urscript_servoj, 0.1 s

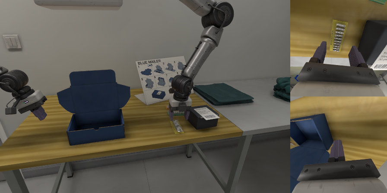R joints 13 59 -97 117 10 -38 -93, 93 -222 130, -1 34 -94, 2 -94 -34, 0. L joints 9 64 -86 100 27 -41 -120, 125 393 69, -8 2 -100, 12 99 1, 64. Torso joints 648. Base. Camera 775 89 480, -90 19 -40, 21 98 -1
servoj([0.2283, 1.0348, -1.6911, 2.0505, 0.1683, -0.6597, -1.6189]) # right
rq_move(255) # right
servoj([0.1564, 1.1119, -1.4984, 1.7428, 0.4747, -0.7154, -2.0983]) # left
rq_move(81) # left
set_torso([0.648])
set_base([0.000, 0.000, 0.0000])

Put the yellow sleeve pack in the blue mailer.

servoj([0.2274, 1.0333, -1.6909, 2.0500, 0.1675, -0.6600, -1.6183]) # right
rq_move(254) # right
servoj([0.1724, 1.0465, -1.5336, 1.6292, 0.5592, -0.6887, -2.1746]) # left
set_base([0.000, 0.000, -0.0003])
